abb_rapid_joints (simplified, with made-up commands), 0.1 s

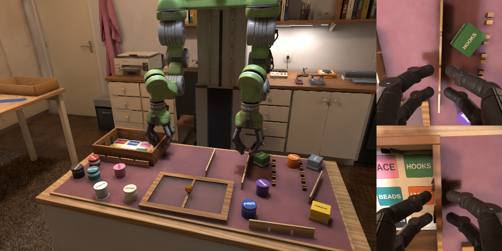R joints -8 -38 77 75 117 151 35, 401 -154 890, 0 0 -100, 0 100 0, 19, tips 18 -18 146, 18 18 147, -18 18 147, -18 -18 146. L joints 0 -31 78 71 105 165 14, 427 196 919, 0 0 -100, 3 100 0, 15, tips 18 16 147, 18 -15 147, -18 -15 147, -18 15 147. Torso joints 700. Base. Camera 1259 251 1374, -87 -29 -40, -30 95 -3
T_ROB_R: MoveAbsJ [-8.0,-38.2,76.8,75.4,117.0,151.1,35.1], v10, fine, tool0;
T_ROB_R: g_MoveTo 19.5;
T_ROB_R: Set_thumb [18.4,-17.9,146.4];
T_ROB_R: Set_index [18.4,17.6,146.5];
T_ROB_R: Set_middle [-18.4,17.9,146.7];
T_ROB_R: Set_ring [-18.4,-18.4,146.4];
T_ROB_L: MoveAbsJ [-0.2,-31.3,78.1,71.4,105.3,164.6,13.8], v10, fine, tool0;
T_ROB_L: g_MoveTo 14.7;
T_ROB_L: Set_thumb [18.4,15.6,146.6];
T_ROB_L: Set_index [18.4,-15.1,146.6];
T_ROB_L: Set_middle [-18.4,-15.2,146.9];
T_ROB_L: Set_ring [-18.4,15.2,146.9];
Set_torso [700.4];
Set_base [0.0,0.0,0.0];

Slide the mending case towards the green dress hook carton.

T_ROB_R: MoveAbsJ [-7.9,-38.3,76.8,75.5,117.1,151.1,35.2], v10, fine, tool0;
T_ROB_R: g_MoveTo 10.9;
T_ROB_R: Set_thumb [18.4,-12.9,146.4];
T_ROB_R: Set_index [18.4,12.7,146.5];
T_ROB_R: Set_middle [-18.4,12.8,146.7];
T_ROB_R: Set_ring [-18.4,-15.1,146.4];
T_ROB_L: g_MoveTo 15.0;
T_ROB_L: Set_thumb [18.4,15.8,147.0];
T_ROB_L: Set_index [18.4,-15.2,146.7];
T_ROB_L: Set_middle [-18.4,-15.2,147.2];
T_ROB_L: Set_ring [-18.4,15.2,147.2];
Set_base [0.1,0.0,0.0];
